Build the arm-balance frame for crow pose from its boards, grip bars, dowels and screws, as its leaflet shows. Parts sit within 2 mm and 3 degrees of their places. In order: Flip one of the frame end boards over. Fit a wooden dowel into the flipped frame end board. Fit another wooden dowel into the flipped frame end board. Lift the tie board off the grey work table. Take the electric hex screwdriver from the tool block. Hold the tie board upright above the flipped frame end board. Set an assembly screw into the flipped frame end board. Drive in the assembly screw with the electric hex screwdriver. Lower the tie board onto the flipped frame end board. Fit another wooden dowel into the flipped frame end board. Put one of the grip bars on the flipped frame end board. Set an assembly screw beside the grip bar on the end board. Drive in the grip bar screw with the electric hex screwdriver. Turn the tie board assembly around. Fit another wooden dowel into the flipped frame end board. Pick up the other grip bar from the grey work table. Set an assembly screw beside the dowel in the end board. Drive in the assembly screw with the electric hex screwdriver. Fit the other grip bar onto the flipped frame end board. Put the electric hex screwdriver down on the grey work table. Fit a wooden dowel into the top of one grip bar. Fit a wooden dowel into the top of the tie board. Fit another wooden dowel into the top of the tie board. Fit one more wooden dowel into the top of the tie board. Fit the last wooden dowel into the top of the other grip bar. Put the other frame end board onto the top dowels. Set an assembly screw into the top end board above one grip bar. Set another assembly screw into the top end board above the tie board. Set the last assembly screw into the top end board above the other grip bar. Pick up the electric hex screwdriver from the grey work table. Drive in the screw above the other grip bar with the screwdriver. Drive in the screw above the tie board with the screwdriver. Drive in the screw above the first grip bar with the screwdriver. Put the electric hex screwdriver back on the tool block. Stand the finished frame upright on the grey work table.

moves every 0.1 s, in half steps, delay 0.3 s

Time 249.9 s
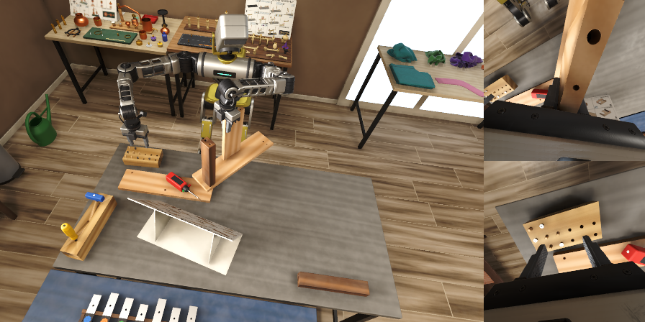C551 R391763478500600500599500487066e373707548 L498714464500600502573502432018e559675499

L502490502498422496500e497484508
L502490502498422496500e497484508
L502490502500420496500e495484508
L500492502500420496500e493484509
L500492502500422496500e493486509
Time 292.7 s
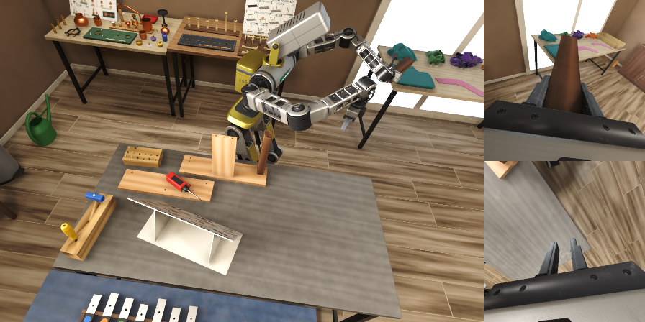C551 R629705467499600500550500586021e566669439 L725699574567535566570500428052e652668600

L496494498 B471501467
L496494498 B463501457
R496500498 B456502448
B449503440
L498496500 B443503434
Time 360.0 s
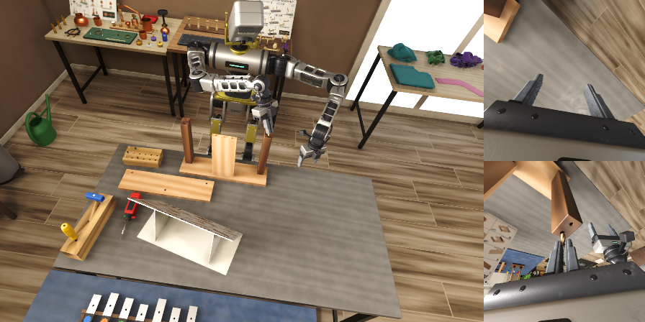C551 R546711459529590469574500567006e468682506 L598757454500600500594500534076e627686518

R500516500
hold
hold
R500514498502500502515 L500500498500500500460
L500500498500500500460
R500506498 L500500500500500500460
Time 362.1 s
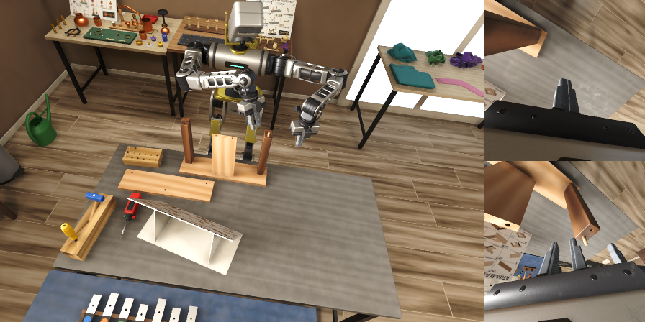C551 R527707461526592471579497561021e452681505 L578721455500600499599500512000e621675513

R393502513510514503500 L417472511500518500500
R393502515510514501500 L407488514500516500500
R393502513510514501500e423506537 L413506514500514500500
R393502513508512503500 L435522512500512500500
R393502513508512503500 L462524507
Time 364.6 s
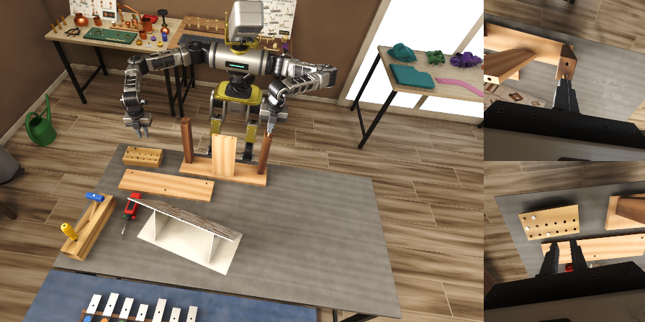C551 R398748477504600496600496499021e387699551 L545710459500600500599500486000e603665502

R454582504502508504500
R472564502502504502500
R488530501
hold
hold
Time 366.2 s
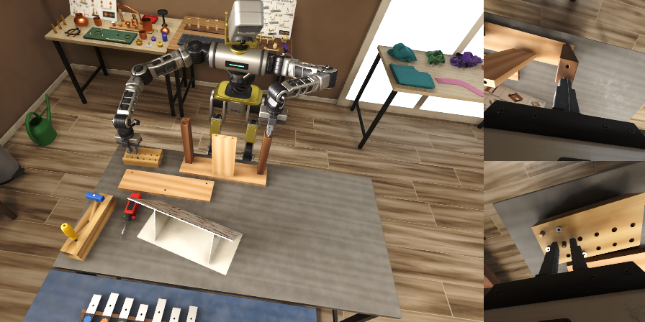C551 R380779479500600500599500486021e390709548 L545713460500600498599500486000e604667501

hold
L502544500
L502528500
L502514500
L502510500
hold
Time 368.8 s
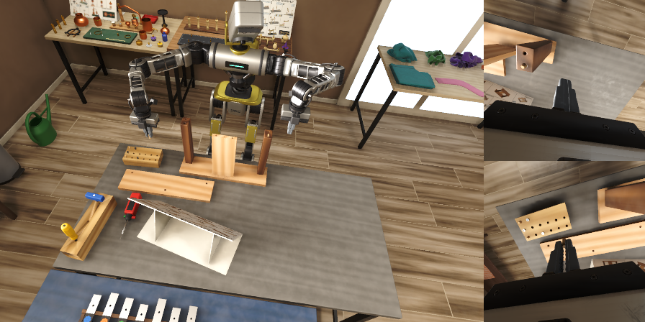C551 R411738473500600500599500486006e392696541 L566707457500600500599500487000e614668509

R579436485e533432467
R581442483e541438464
R585450483e547446464
R589458482e553454463
R593466482e559464461
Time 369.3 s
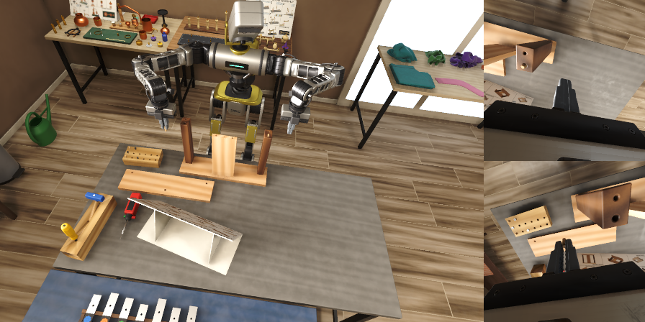C551 R432719468500600500599500486006e400684530 L566707457500600500599500487000e614668509

R597476481
R599484481
R601490479
R603492479
R603492481
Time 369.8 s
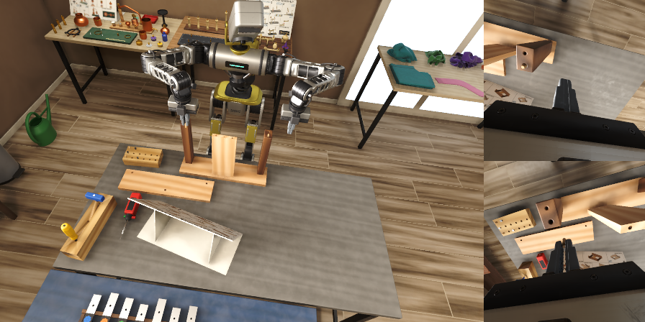C551 R457708463500600500599500486006e416673519 L566707457500600500599500487000e614668509

R603490481
R603490479e599484483
R601492479
R593498482
R563520488498500500500
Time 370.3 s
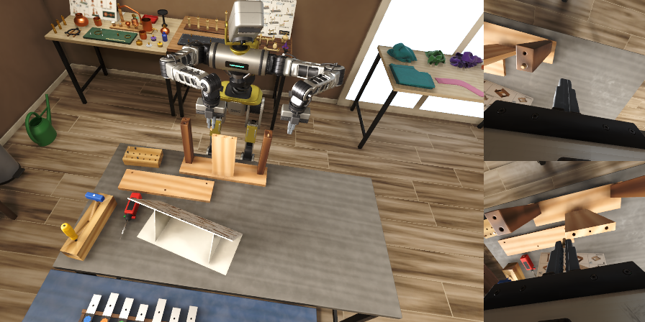C551 R485705458500600501599500486006e439670510 L566707457500600500599500487000e614668509

R530538493
R508530497
hold
R500500500
hold
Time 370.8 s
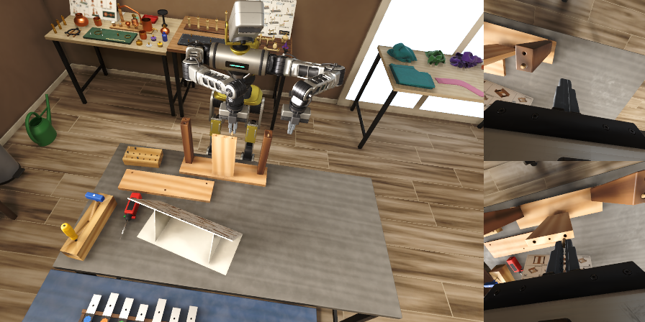C551 R505709454500600500599500486006e460671507 L566707457500600500599500487000e614668509

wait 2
R500508500
R500514498
R500518498
R500518500
R500524500
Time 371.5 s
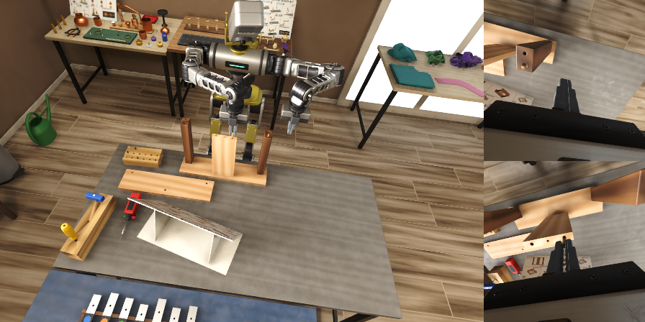C551 R505711454500600500599500486006e459672507 L566707457500600500599500487000e614668509

R500530500
R500530498
hold
hold
hold
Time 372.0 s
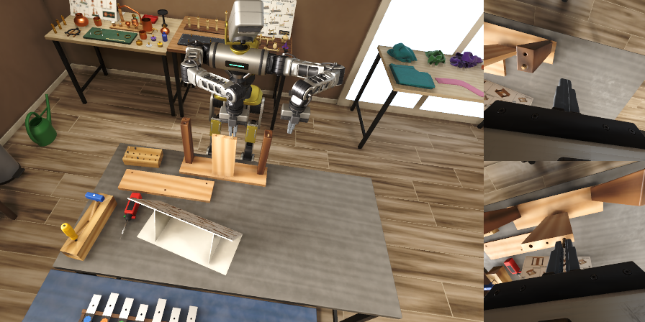C551 R505712454500600499599500486006e458673507 L566707457500600499599500487000e614668509

hold
hold
R500514496502500500515
hold
hold
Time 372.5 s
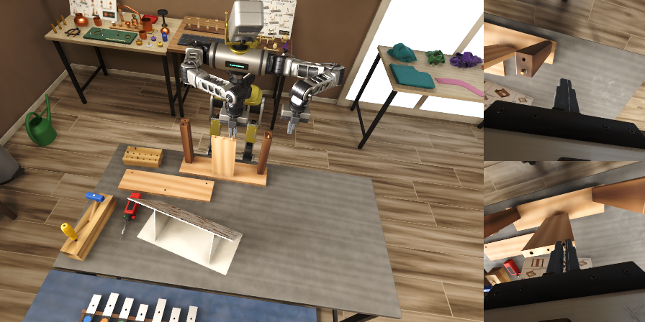C551 R505714454500600500599500486006e458674507 L566707457500600500599500487000e614668509

R500498500
R500494500
R500474500
R500456500 L494500499
R500460500 L458498498
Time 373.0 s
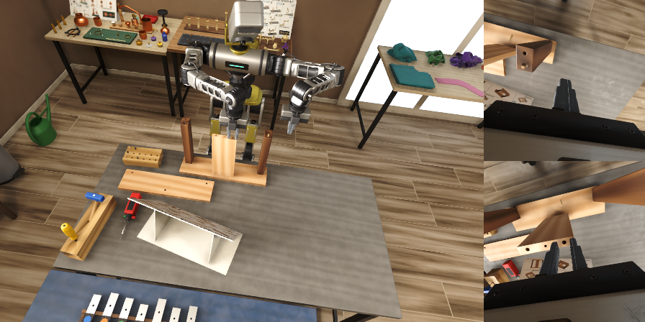C551 R505716454500600501599500486021e458675506 L566707457500600500599500487000e614668509

R494478501 L417498495
R452492506e446490503 L397500493
R411498514e398494505 L395498495
R391506518e386504510 L395496495
R393514517e393512517 L397498495
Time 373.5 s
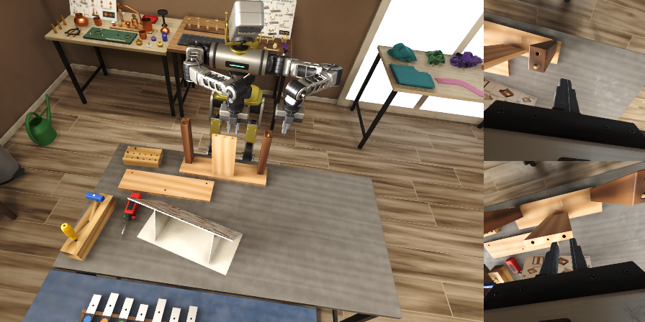C551 R505708454500600501599500486021e460671507 L557707456500600500599500487000e609666505

R397524515e402518523 L399500495
R401534515e412520526 L399498495
R403544513 L397496495
R405550512 L401500495500502502500e408494486
R405554510 L423514495
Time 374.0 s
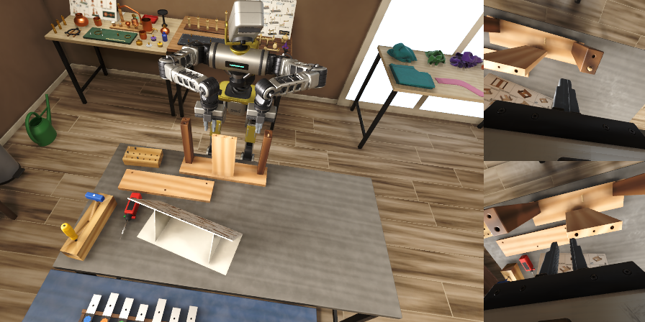C551 R478710458500600500599500486021e432672511 L529706455500600500599500487000e588662496

R405554510 L447524497500500500500
R407554512 L474518498
R407554512
R405552512
R405552510e459520538
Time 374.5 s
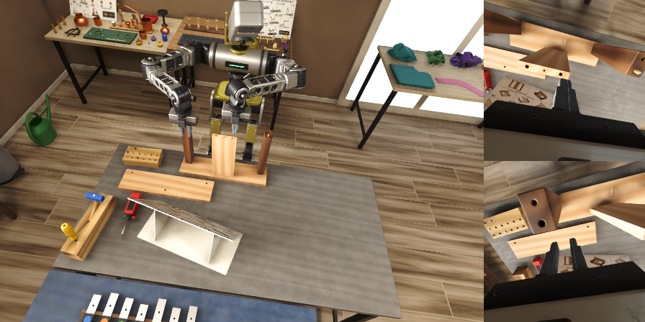C551 R452724461500600500599500486021e412681520 L506708454500600501599500486000e567663492

R405554510e463516539
R405554510
R407554512
R407554512 L500500500
R405554512
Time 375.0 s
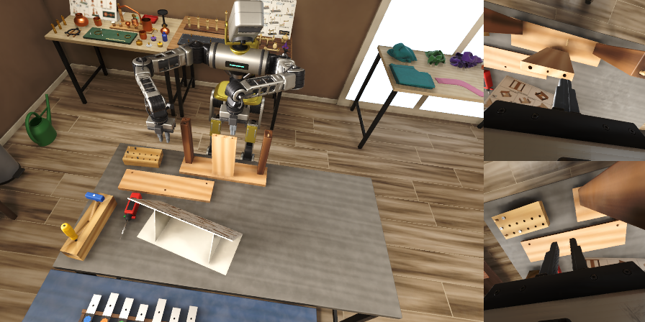C551 R426739465500600501599500486021e399687531 L505709454500600500599500487000e566663492

R405552510
R407552510
R405554510e495514510
R405554512
R409554510
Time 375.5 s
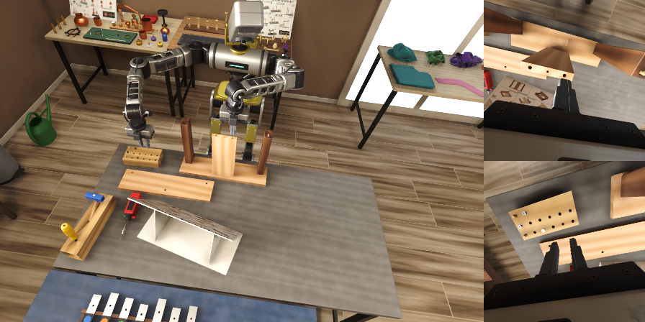C551 R400754468500600501599500486021e393694539 L505709454500600500599500487000e566663492

R426562508
R448562505
R474540502
R492514501
L500500500
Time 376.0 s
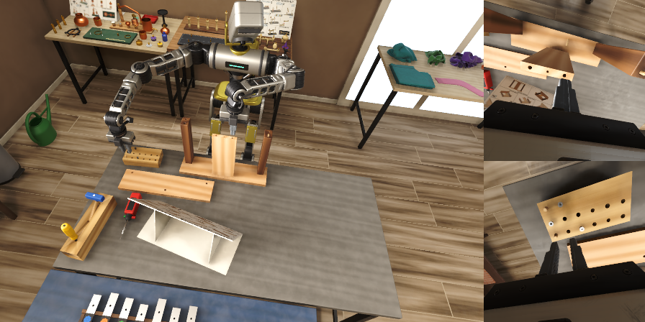C551 R375769471501600501599500486021e394700539 L505709454500600500599500487000e566663492

hold
hold
hold
hold
R502510502 L500514500
R502520504 L500528500
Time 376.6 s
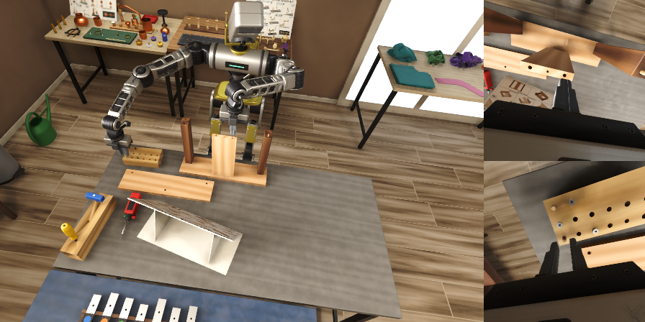C551 R372774471500600500599500486021e395703537 L505709454500600501599500487000e566663492

R502524504 L500534500
R500522502 L500534502
R500514500 L500534502e510508497
L502530500498500500500
L502526500
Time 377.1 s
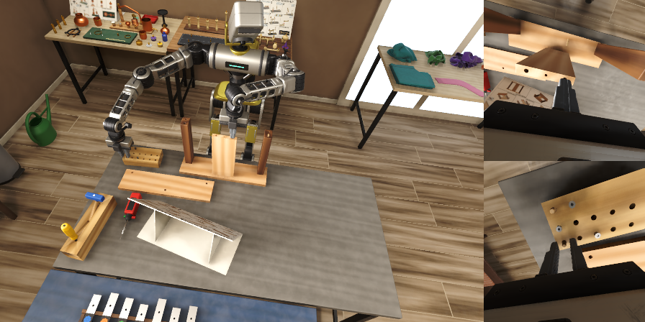C551 R372778472500600501599500486021e395705537 L505715454500600500599500487000e567666491

hold
hold
L502524500
L502510500
L502496500
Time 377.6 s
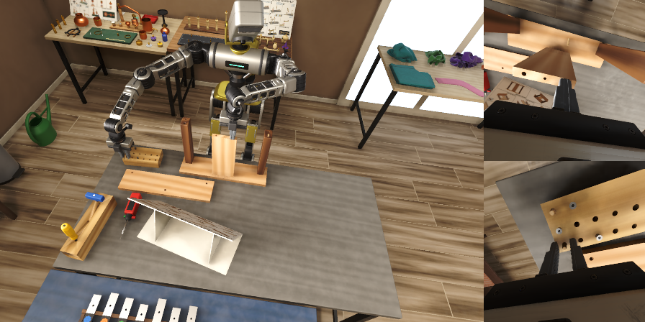C551 R372779472500600500599500486021e396705537 L505717454499600499599501487000e568666491

L502492500
hold
L500496500
hold
R500500500500500500479 L500496500
L508476499
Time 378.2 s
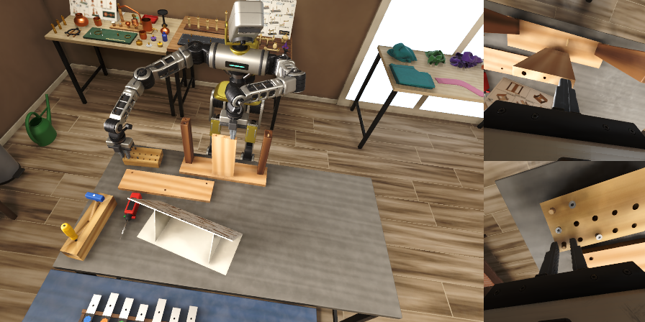C551 R372779472500600500599500486021e396705537 L505716454500600500599500486000e567666491

R500496500 L522458496
R500480500 L554466493
R500460500 L583484489e569492512
R502444500 L603494487e580496515
R510438499 L605496487e580502517
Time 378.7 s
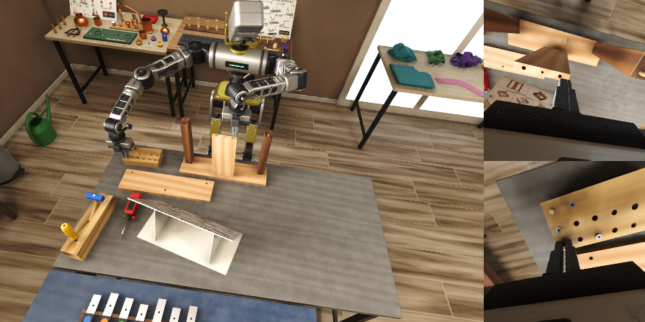C551 R372779472500600501599500486006e396705537 L509710454500600499599500486000e569664492

R532440495 L605496487e576506519
R556442493 L605496487e570508522
R576446491 L607496487e564510524
R585448490 L607496487e561510527
R591450490 L605496487e555508527
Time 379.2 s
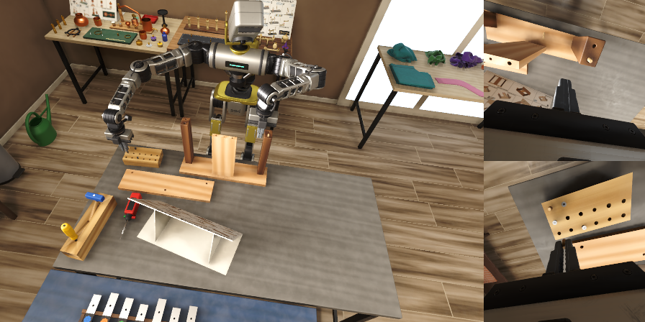C551 R377763471500600500599500486006e393698540 L536708450500600500599500486000e589664496

R593448488 L597496487
R593448488 L559498491
R591450488e516476479 L520498496
R591450488e520474472
R591450490e522476472
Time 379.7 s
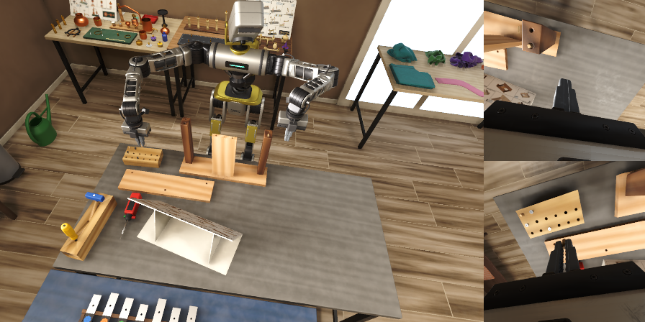C551 R401749468500600500599500486006e392693540 L564707446499600500599501487000e605666503

R593448488
R591448488 L500502500
R591450488
R591448488
R591448490
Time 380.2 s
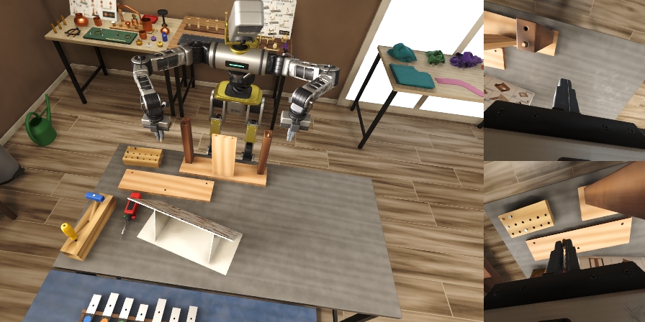C551 R426735465500600500599500486006e398686533 L565707446500600500599500486000e606666503

R591448490e551466463
R591450488
R591448488
R591448488
R591450488
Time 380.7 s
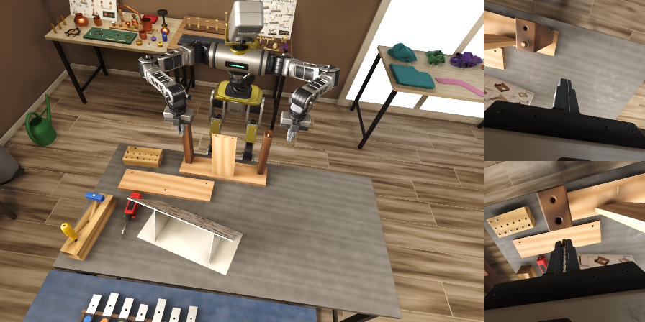C551 R451720462500600501599500486006e410680522 L565707446500600500599500487000e606667503

R593456488
R595462488
R599474485e589476480
R601484485e597480483
R599494485e599490489
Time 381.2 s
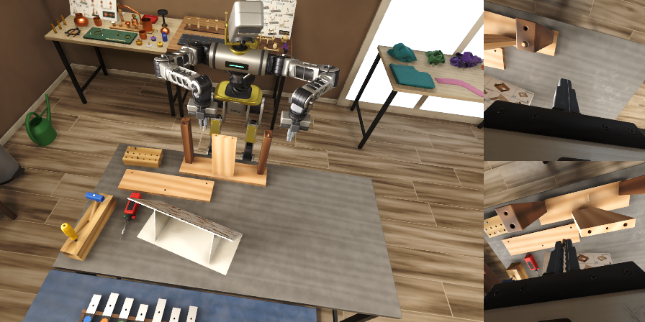C551 R477707459500600501599500486006e430672512 L565707446500600500599500486000e606667503

R593504484
R565524488
R532542495
R510532497
hold
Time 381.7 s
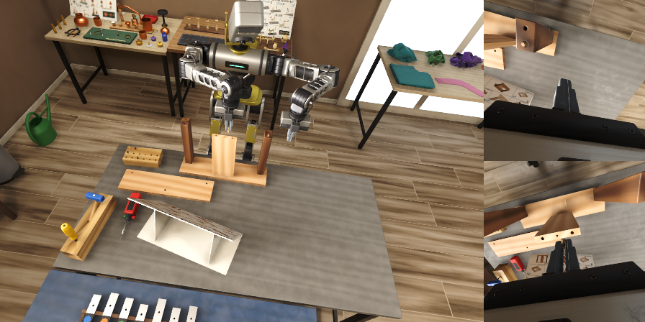C551 R503705455500600501599500486006e457668508 L565707446500600500599500486000e606667503

hold
hold
hold
hold
hold
R500506500
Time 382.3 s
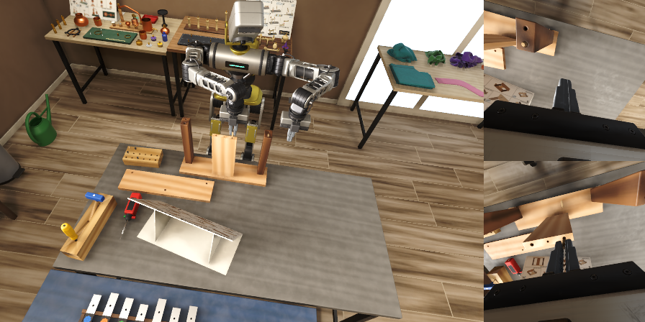C551 R505710454500600501599500486006e459672507 L565707446500600500599500486000e606667503

R500514498
R500524498
R500526500
R500518500
hold
hold
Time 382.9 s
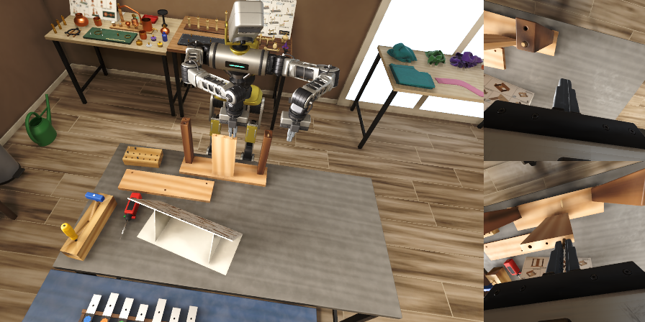C551 R505714454500600501599500487006e459673507 L565707446500600500599500486000e606667503

R498516500
R498520500
hold
R498516500
hold
hold
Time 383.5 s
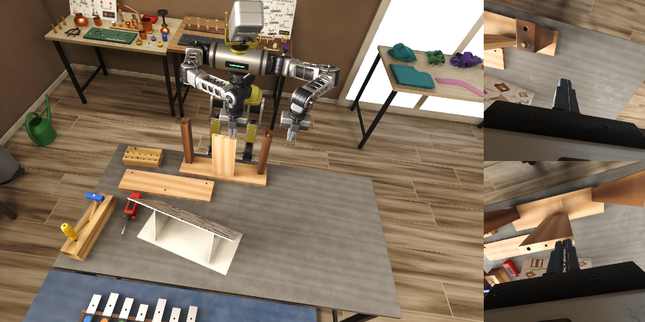C551 R505715454500600500599500487006e458674507 L565707446500600500599500486000e606667503

R498516498500500500518
hold
hold
hold
R502486502
R500462500
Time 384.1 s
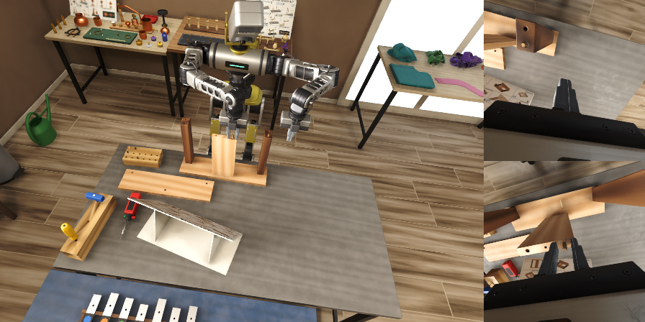C551 R505717454500600500599500486024e457675506 L565707446500600500599500486000e606667503

R500454500
R500468500
R503498508496498502500
R504530522486492503500e454500498
R503552534480490504500
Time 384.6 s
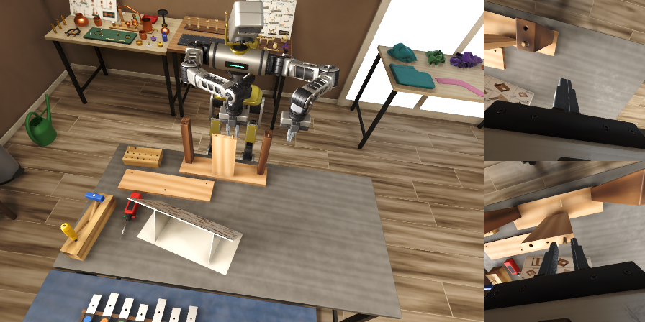C551 R505711454501600500599499486024e458672507 L565707446500600500599500486000e606667503

R504564542476488504500
R508576549472486506500
R509586551468484507500
R508592543468484507500
R504576528475468512500e490516499
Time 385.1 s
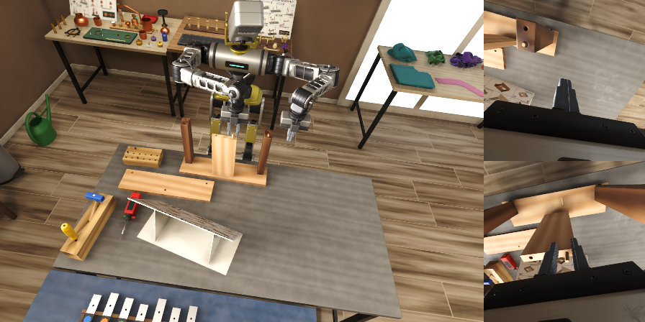C551 R506719461498599486600501493024e447673507 L564707446500600500599500486000e606667503

R503538512490436525500e500500500
R500508502501412536500e502488502
R500500502505404540500e506486501
R500500500505404540500
R500500500505404540500
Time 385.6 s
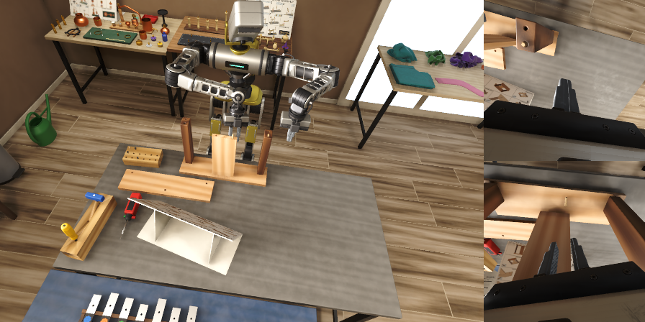C551 R507738470495592462596515523024e441678507 L565707446500600500599500486000e606667503

R500500500505404540500e504482504
R500500500503402540500
R500498500503402540500 L480498504
R500498500505404540500 L440498507
R500500498503404540500 L409498510
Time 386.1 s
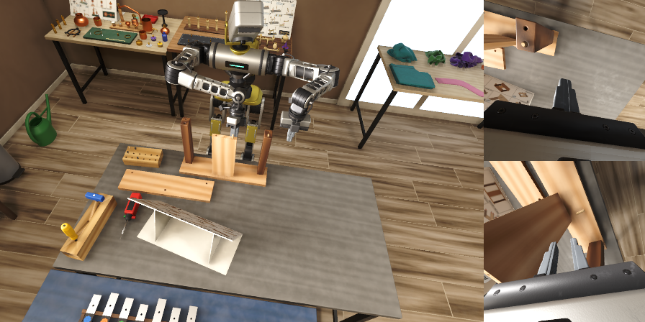C551 R507739470495592462531538587024e441674508 L565707446500600500599500486000e606667503

R500500498503404540500e504484504 L399498513
R500500500503404540500 L399498513
R500500502505404540500 L401498513e436484478
R498520500499420536500 L401498513e434484482
R500558496484452525500 L401496513e428488482
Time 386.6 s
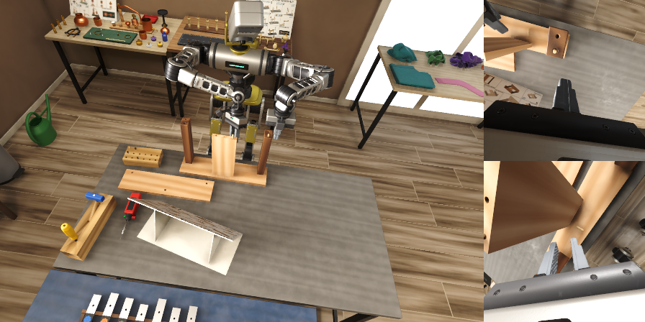C551 R507739470496592461438528573024e442671509 L548707448500600500599500486000e598665499

R500588496473476516500 L401498513e424492485
R500598496469486513500 L401498513e419494487
R500598496469488511500 L411504512e427500490
R500596498471488511500 L432520508e447508493
R500590498475490510500 L460530503e469512493
